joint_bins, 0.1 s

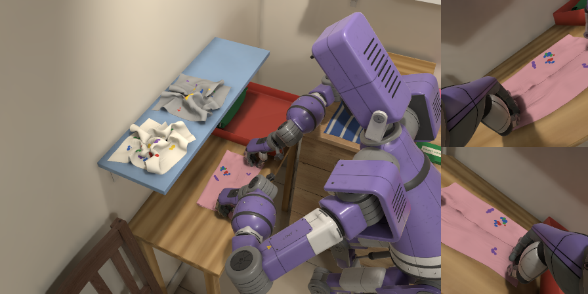R joints 95 36 -88 121 26 -82 83, 480 -39 14, 2 1 -100, 100 9 3, 7, tips 15 38 123, 21 59 124, 4 61 124, -13 61 122. L joints 93 59 -89 132 24 -77 86, 454 177 13, 3 0 -100, -100 -9 -3, 0, tips 17 -45 119, 21 -57 123, 4 -60 123, -12 -60 122. Torso joints 343. Base. Camera 37 833 1168, 38 -56 -73, -85 -53 -4

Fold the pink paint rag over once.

128 128 128 127 128 129 127 18 128 128 128 128 127 128 128 126 128 128 128 128 128 128 128 128 128 128 128 0 128 127 127 128 129 127 128 129 128 128 129 128 128 128 128 128
